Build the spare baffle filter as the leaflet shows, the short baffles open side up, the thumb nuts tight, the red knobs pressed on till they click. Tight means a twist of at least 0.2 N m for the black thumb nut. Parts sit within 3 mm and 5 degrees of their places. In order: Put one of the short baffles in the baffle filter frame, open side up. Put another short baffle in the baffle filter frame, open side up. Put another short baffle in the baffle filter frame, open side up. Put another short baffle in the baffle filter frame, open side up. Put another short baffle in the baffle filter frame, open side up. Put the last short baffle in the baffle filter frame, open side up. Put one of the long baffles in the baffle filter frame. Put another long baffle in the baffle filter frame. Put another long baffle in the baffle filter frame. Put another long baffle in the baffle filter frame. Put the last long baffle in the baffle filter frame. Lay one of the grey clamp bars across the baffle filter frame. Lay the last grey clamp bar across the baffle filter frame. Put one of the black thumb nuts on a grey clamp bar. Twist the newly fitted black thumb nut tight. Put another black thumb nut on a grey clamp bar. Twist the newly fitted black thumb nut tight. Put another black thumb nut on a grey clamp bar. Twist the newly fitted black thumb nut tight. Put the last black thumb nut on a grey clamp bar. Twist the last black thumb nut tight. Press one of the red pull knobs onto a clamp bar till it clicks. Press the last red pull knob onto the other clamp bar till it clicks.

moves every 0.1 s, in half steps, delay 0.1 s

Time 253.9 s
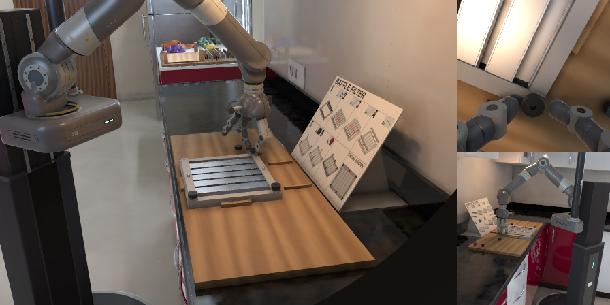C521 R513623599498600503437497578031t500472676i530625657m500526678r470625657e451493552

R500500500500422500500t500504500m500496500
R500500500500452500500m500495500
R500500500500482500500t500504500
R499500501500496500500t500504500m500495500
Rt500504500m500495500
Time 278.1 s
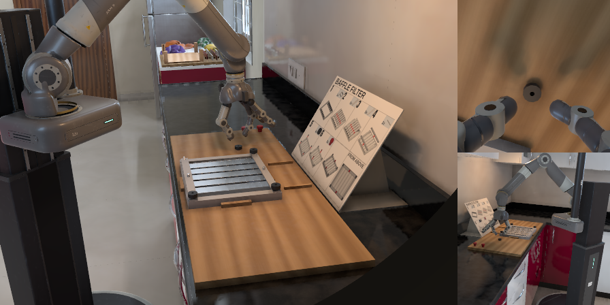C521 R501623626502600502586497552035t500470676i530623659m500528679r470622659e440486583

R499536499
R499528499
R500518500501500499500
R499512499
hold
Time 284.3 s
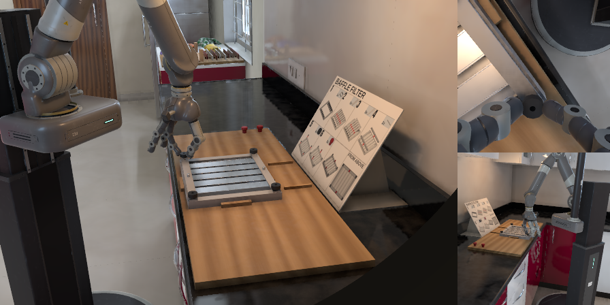C521 R458622589497600501411496546020t500476675i530601674m500519678r470595676e423470550

R499504499
hold
hold
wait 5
R499502499500540500500t500511496m500485495
R499502499500580500500m500484494
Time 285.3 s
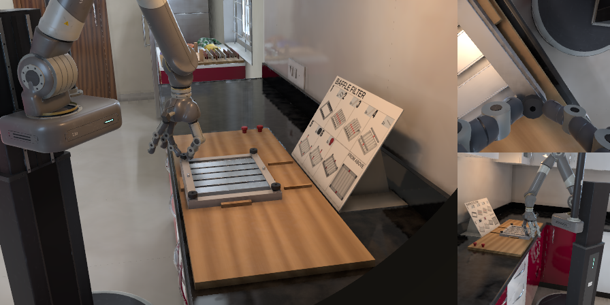C521 R458623589497600502417497556020t500476675i530601674m500520678r470595676e423470551

R499500501500598500500t500511496
R499500501500608500500
R499500501500614500500
R499500501500614500500
R501500501500614500500e484492543
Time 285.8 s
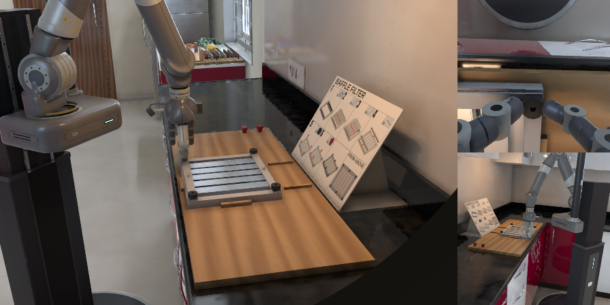C521 R458623590500600503495497600019t500477675i530601674m500519678r470595676e420468558

R501500501500614500500
R501500501500614500500
R501500501501612499500
R501500501499612499500
R501500501499614499500
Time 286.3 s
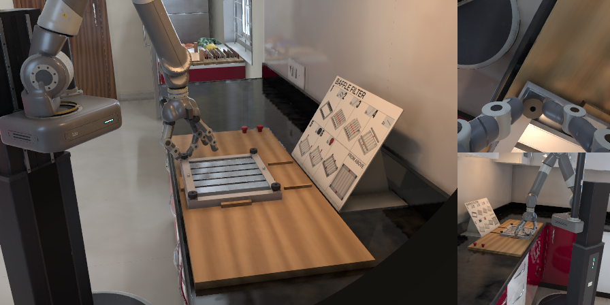C521 R458623590503600502586497550019t500477675i530601674m500519678r470595676e416466568

R503500500500614500500
R503500500500612500500
R501500499500612500500
R501500499499614499500
R501500499499614499500
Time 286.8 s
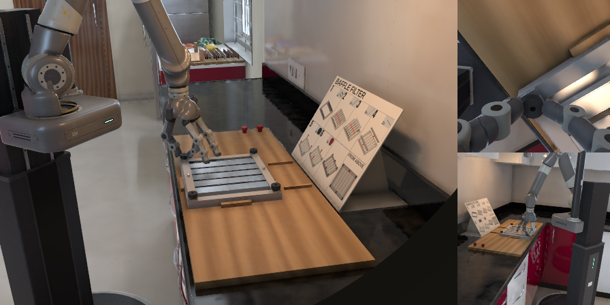C521 R458623589502600498578497437019t500477675i530601674m500519678r470595676e412466580

R501500499500614500500
R501502499500612500500
R501502499499612499500
R499500499499614499500
R499500499500610500500
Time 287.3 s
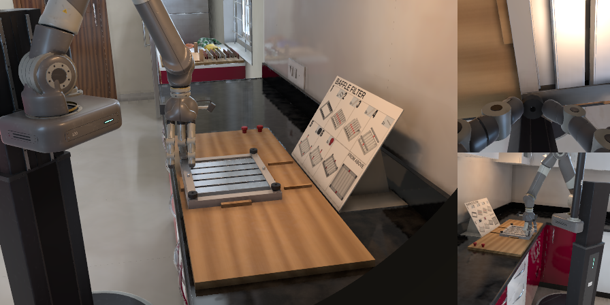C521 R458623589499600497479496402019t500477675i530601674m500519678r470595676e409468590

R500500497500598500500
R499500499500580500500t500508497m500488496e491510533
R500500500500548500500t500503499m500496499
R500500500500520500500t500499500m500501500
Rt500498500m500502500
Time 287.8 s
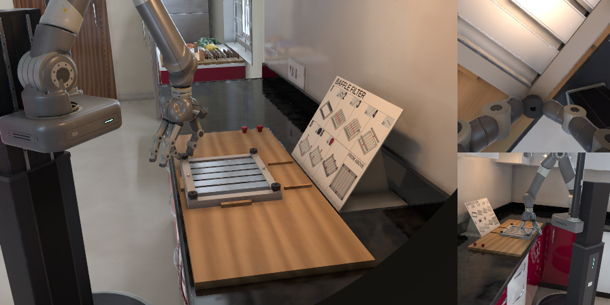C521 R458623589497600498427497432021t500476675i530601674m500520678r470595676e408470596

Rt500496500m500503500
hold
hold
R500500500499462499500t500499500i500510494m500503500r500512494
R499500501499424499500i500514491r500520489
R497500500500404500500i500514491r500520488
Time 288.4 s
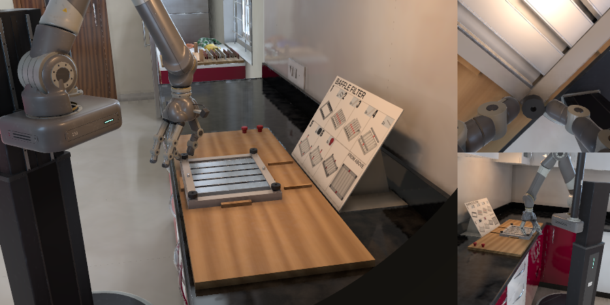C521 R458623589499600497449496414029t500472675i530608670m500525678r470605671e408469594

R500500500500396500500i500512491r500516489
R500500500500392500500t500499501i500510492r500512491
R497500500500392500500i500505495r500508493
R499500499500392500500i500508493
R501500499500390500500i500505496r500501499
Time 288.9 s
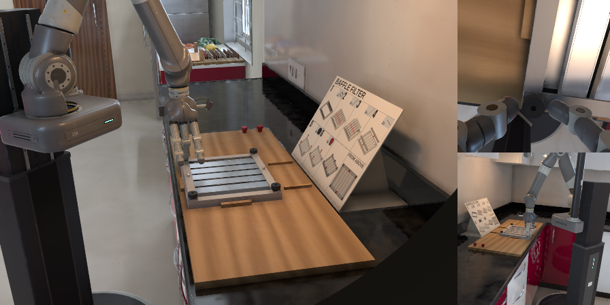C521 R458623589502600497538496408031t500471676i530619662m500526678r470623659e410467586

R500500500499390501500
R500500500499392501500i500503497r500503497
R500500500501392501500r500504496
R499500499501392501500r500504496
R499500499500392500500r500505496
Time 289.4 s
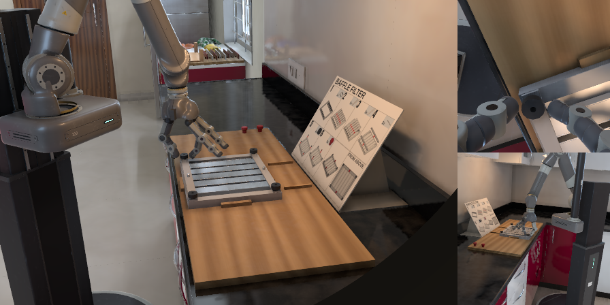C521 R458623589504600500599496488031t500471676i530624657m500526678r470620661e413466577

R500498500500392500500
R500498500500392500500r500504496
R501500499500392500500r500501499
R501502499499392501500
R500500500500392503500
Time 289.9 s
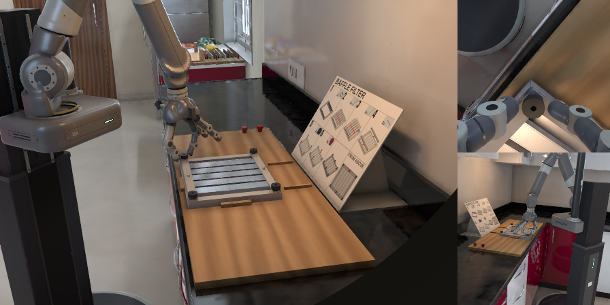C521 R458623589503600502559496580031t500471676i530625657m500526678r470625657e416466567

R500500500501390501500
R500500500500392500500
R499500499500392500500
R500502500500392500500
R501502499500392500500e515510473
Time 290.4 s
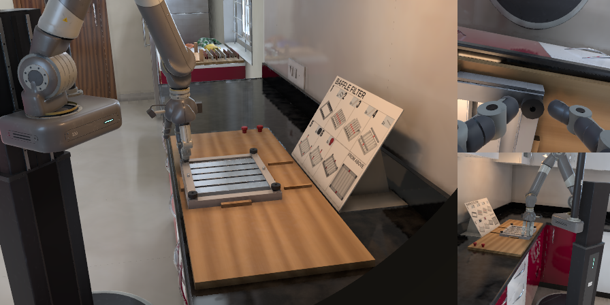C521 R458623589499600503459497591031t500471676i530625657m500526678r470625657e421468556

R500500500500394500500
R499500501500406500500
R500500500500422500500t500505500m500495500
R500500500500454500500t500506500
R500500500500482500500m500495500
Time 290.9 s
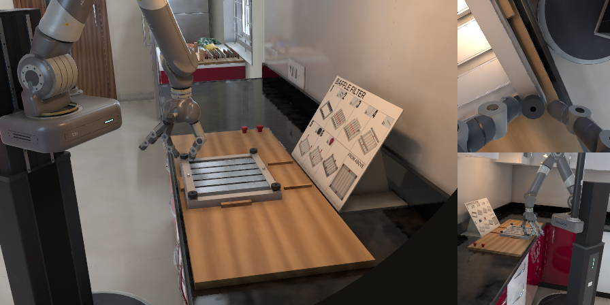C521 R458624589497600501404497527027t500473676i530625657m500524678r470624657e425471549

Rt500506500m500494500
Rt500503499i500499501m500496499
Rt500507497i500495504m500490496r500496503
Rt500511495i500493506m500484493r500493506
R499500499500506500500t500512495i500493506m500482492r500493506
R500498500500536500500t500512496i500492506m500482493r500492506
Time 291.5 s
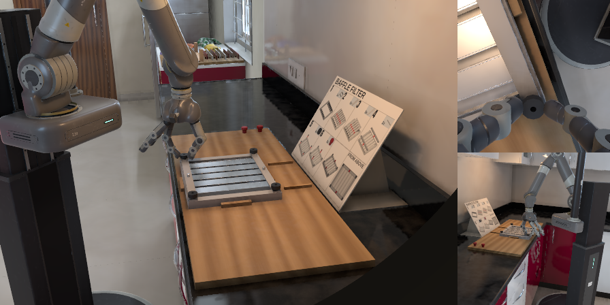C521 R458624589497600501403497524020t500477676i530620661m500520678r470620661e425471549

R500498500500570500500t500512496i500492506r500492506
R500498500500592500500i500492506r500492506
R500498500500604500500i500492505r500492505
R499498499500608500500i500492505r500492505
R500498500500608500500i500492505r500493504
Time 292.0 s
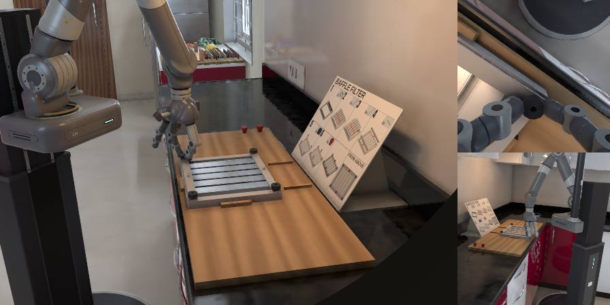C521 R458624589498600503439497579020t500477676i530610668m500520678r470610669e423469554

R500498500500608500500i500492505r500492504
R500498500500608500500
R500498500500608500500r500494503
R500498500500608500500r500494502
R500498500500608500500
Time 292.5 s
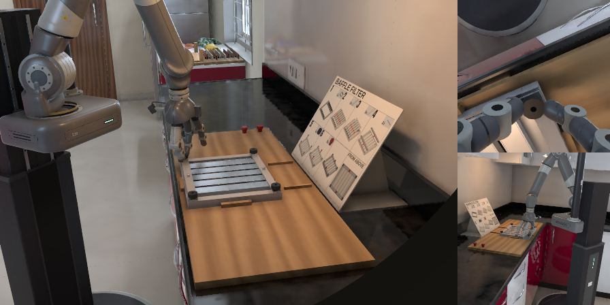C521 R458624589501600503538497592020t500477676i530600675m500520678r470599674e419467563

R500498500500606500500
R500498500500608500500e481496543
R500498500500608500500
R500498500499608499500
R500498500499606499500
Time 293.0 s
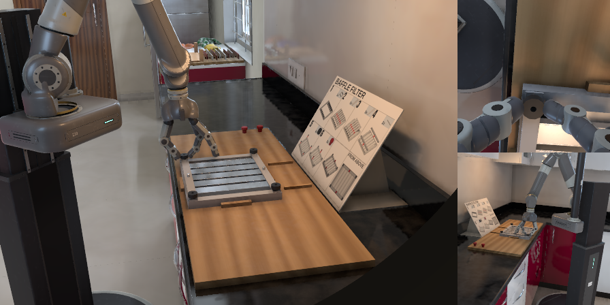C521 R458624589503600500600497503019t500477676i530599675m500520678r470594676e414466575

R500498500500608500500
R500498500500608500500
R500498500500606500500
R500498500500608500500
R500496500500608500500
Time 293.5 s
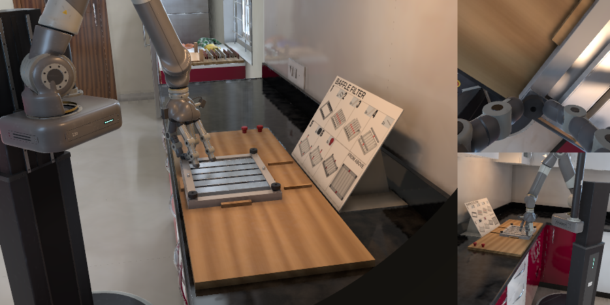C521 R458624589501600497553497415019t500477676i530599675m500520678r470594676e411467585

R500498500499608499500
R500498500499608499500
R500496500500604500500
R499498499500592500500
R499498499500576500500t500509497m500487495
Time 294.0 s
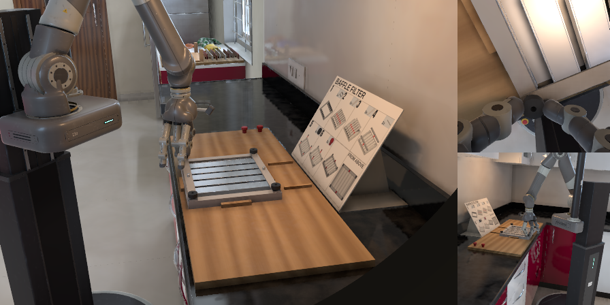C521 R458624589499600497464497407019t500477676i530599675m500520678r470594676e409469592

R500496500500546500500t500503499m500496499
R500498500500518500500t500499500m500501500
R499498499500504500500t500498500m500502500
Rt500496500m500503500
Rt500496500m500503500
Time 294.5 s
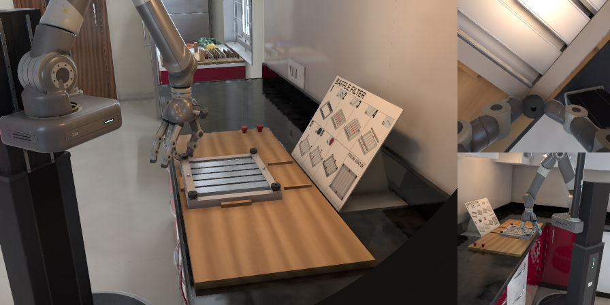C521 R458624589498600498431497428023t500476676i530599675m500522678r470594676e408470595

Ri500503498m500503500r500504498
Ri500512492r500513493
R500500500500494500500i500518488m500502500r500517491
R500500500500464500500i500516489r500521488
R500500500500430500500i500513491r500514491
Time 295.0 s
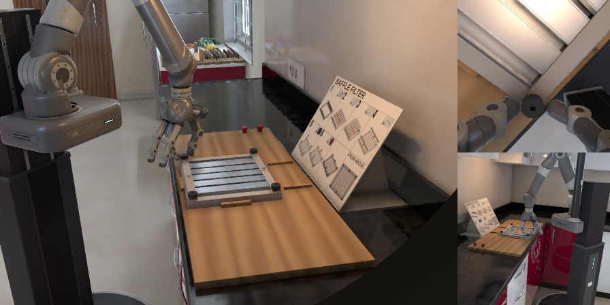C521 R458623589498600498432497426030t500472676i530609669m500525678r470605670e408470595

R500500500500408500500i500509493r500511492
R500498500500396500500i500506495r500507494
R500498500500392500500r500506495
R499500499500392500500i500504497
R499500499500392500500
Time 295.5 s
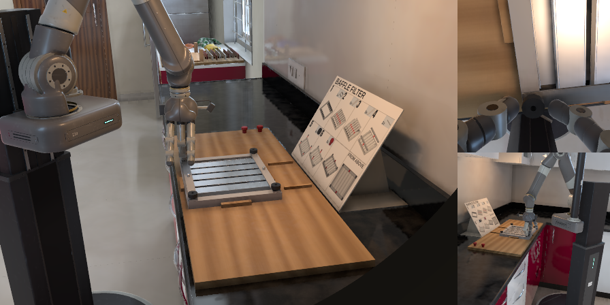C521 R458623589501600496523496403031t500472676i530621660m500526678r470623658e410467586

R500500500500392500500i500503497
R500500500500394500500i500501499
R500500500500394500500
R500498500501392501500
R499498499501392501500
